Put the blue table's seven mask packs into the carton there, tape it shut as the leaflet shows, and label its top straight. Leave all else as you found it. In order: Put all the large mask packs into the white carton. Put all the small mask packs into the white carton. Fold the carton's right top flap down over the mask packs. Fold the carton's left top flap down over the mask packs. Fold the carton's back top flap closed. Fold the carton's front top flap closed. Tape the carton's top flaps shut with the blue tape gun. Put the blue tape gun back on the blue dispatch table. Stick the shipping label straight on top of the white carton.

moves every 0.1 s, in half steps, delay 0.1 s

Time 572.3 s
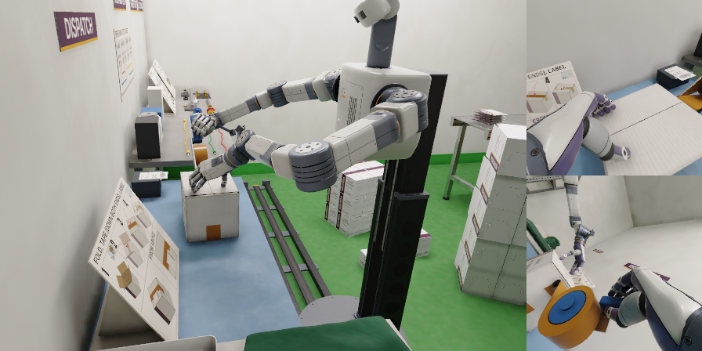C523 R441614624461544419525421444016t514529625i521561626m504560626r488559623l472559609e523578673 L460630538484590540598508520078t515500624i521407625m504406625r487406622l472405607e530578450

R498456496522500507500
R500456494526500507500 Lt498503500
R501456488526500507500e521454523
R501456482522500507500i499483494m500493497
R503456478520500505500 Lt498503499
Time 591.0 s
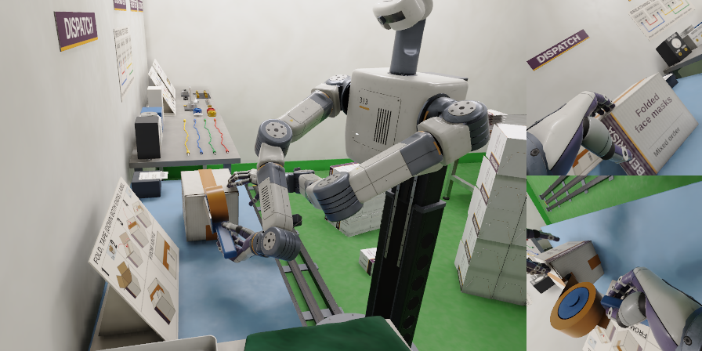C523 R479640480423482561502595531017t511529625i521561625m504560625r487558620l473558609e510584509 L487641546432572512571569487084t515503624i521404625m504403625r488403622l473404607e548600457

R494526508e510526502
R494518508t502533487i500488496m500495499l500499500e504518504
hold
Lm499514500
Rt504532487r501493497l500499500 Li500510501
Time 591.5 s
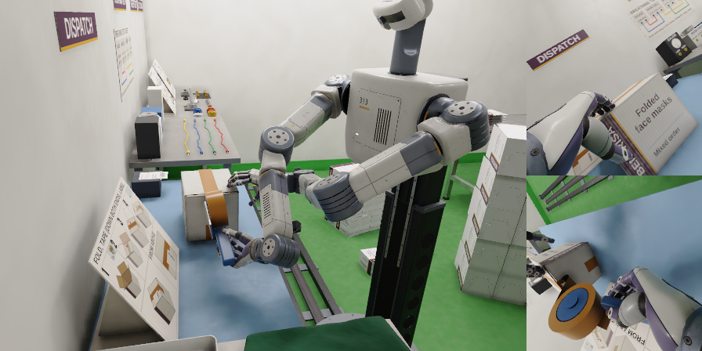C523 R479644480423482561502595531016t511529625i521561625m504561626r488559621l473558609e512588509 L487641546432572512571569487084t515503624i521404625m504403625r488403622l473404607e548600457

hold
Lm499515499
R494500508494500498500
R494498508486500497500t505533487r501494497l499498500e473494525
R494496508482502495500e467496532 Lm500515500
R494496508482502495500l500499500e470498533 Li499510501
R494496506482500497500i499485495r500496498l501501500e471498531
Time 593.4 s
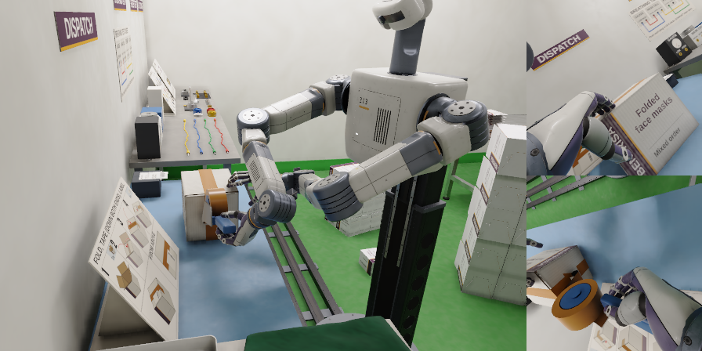C523 R478628485423515562513599492016t516531625i520564626m504561626r488556619l473556609e490568531 L487641546432572512571569487084t515503624i521404626m504404625r488403622l473404607e548600457

R487396559455502488500e450382625
R483408571453502486500e459414652
R480414579451502486500t498531487m500494498r500499500l499501500e472444668
R480430575459500488500e487468653
R481446565472502491500e498480626
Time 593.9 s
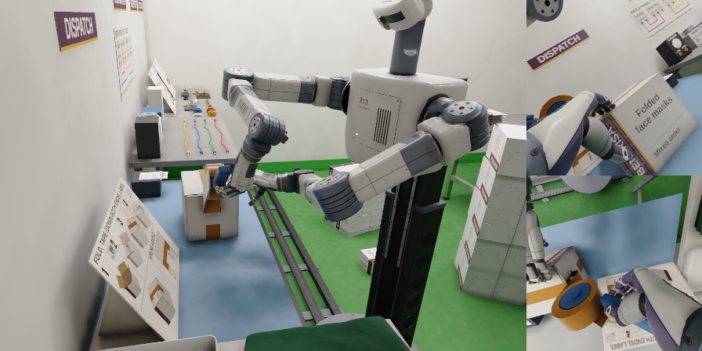C523 R475606500426546549523586454016t516531625i520564626m504561626r488557619l473557609e481550566 L487641546432572512571569487084t515503624i521404626m504404625r488403622l473404607e548600457

R488466549486502497500e504488582 Li500509501
R490480537e504490550 Lm501514500
R493490522t496531486i500480493r500501501
R495496512
Li499509501
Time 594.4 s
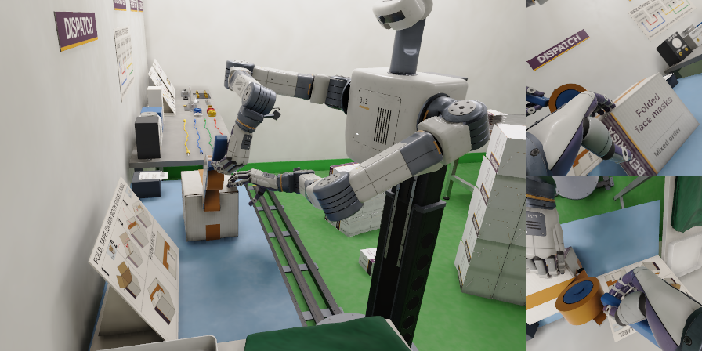C523 R473599509428554543525579444017t518531625i519565626m503561626r488556620l472557609e482548579 L487641546432572512571569487084t515503624i522404625m504404625r488403622l473404607e548600457

hold
hold
R501490472498500500500t494531486 L500500498t500501500i499508501m500513501r500499500l500497499e508510492
R505474444490500496500 L504482498t500502500i499506501m500511501r500498500e513518485
R507444438488500497500 L512468499e517524485
R506418458490500498500t496529487m501492497r500497499 L524462501i499501501m500505500e519528487
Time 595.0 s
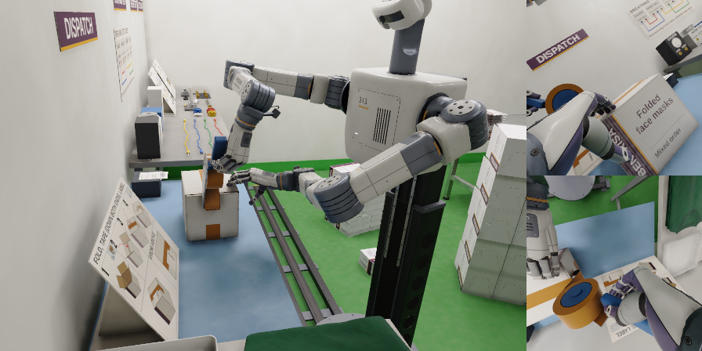C523 R473597503429558540527575439016t514532624i520565626m503562626r488559621l472557609e482546574 L487639546433574511573567487079t515504624i521409626m504411626r487402622l473402606e550603455

R503398478490500498500 L542462504i500494500m500495500e530540493
R499396488492500498500 L555470509i501493499m500489499e538550496
R498430494496500500500 L540484508m500489499e530538501
hold
R498496498 Li500499500
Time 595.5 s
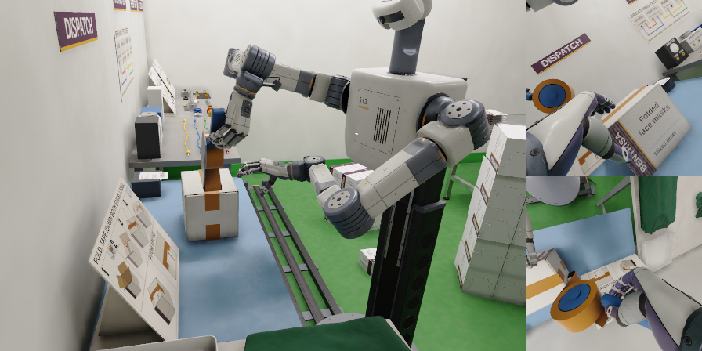C523 R474576498430562536528570434017t514532624i520565626m504562626r487558621l472557609e483538573 L496632547434574511573567487087t515505624i521403626m504403625r487401622l472402605e556611454

Li500499500
hold
R504498502500500500500
hold
L502500502
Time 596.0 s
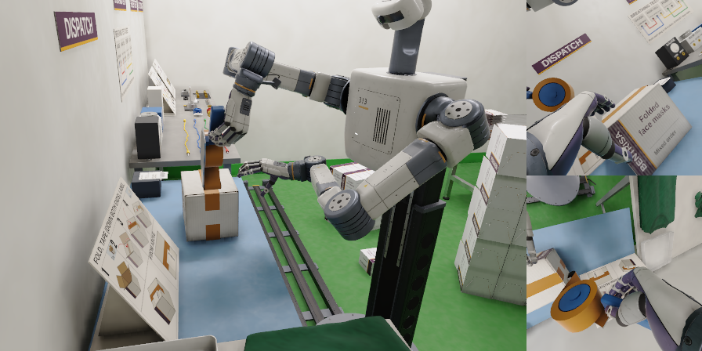C523 R473577498430562535528569434017t514532624i520565626m504562626r487558621l472557609e483538574 L496632547434574511573567487088t515505624i521402626m504402625r487401622l472402605e556611454

hold
hold
L502500500
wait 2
L500500496
L500500492 B499499498
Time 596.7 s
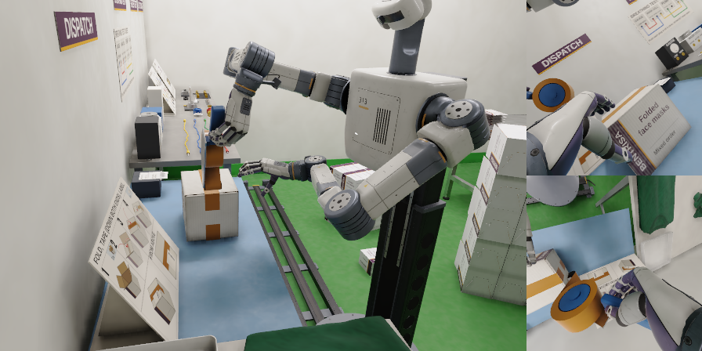C523 R473577498430563535529569434017t514532624i520565626m504562626r487558621l472557609e483538574 L496632547434574511573567487088t515505624i521402626m504402625r487401622l472402605e556611455

Rt498529487i501481494r501496498 L501500486500498500500 B499497495
L503500480 B499495493
L501500474500496500500 B498493491
Rt499530487i499483494 L498500464500494500500 B497491489
L502500458500494500500 B497490486
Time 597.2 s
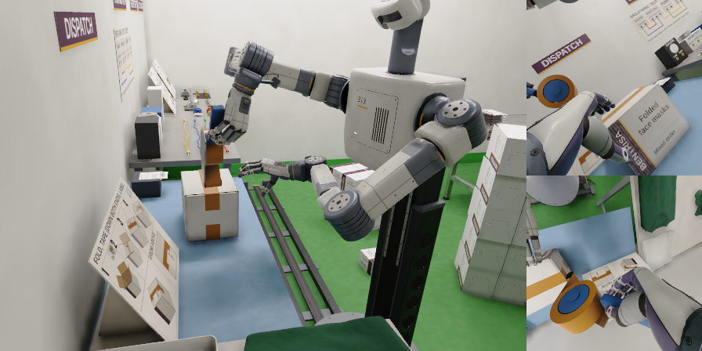C523 R472577503431563537527569433017t514531624i522564626m504562626r488559620l472557609e484538580 L496632547434574512573567487088t515505624i521402626m504402625r487401622l472402605e555612454

L504500454500494500500e508496464 B497489485
L504500448500494500500e508494460 B497488483
L503500442500492500500e510494457 B496487482
L503502438498490500500e516498453 B496486480
L507500436500490500500e518496451 B497484479
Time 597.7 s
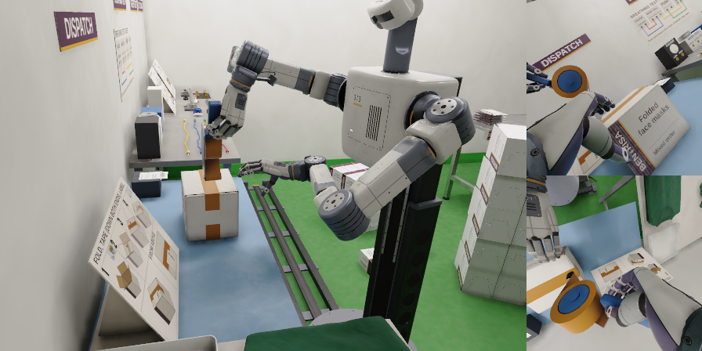C523 R470577518434563541523569432017t514531625i522564626m504562626r488559620l472557609e486539594 L496632547434574512573567487088t515505624i521402626m504402625r487401622l472402605e551611454

L507500434500490500500e520496449 B497484478
L505500432500490500500e521496447 B496483478
L507500430500490500500e521496447 B497483477
Rt500530487m500492496 L509498430500490500500e523494447 B497483477
L509500432498492500500e523492447 B497484478
